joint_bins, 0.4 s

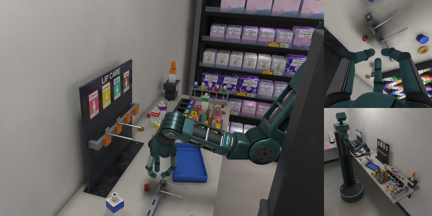R joints -104 17 91 -40 -90 -111, 48 439 124, 0 9 -100, -87 -49 -5, 19, tips 0 -18 152, 16 9 153, -15 9 152. Torso joints 832. Base. Camera -679 244 708, 88 23 -41, 28 -96 5

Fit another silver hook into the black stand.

128 126 110 127 143 141 33 128 128 128 128 128 128 128 128 128 128 128 128 128
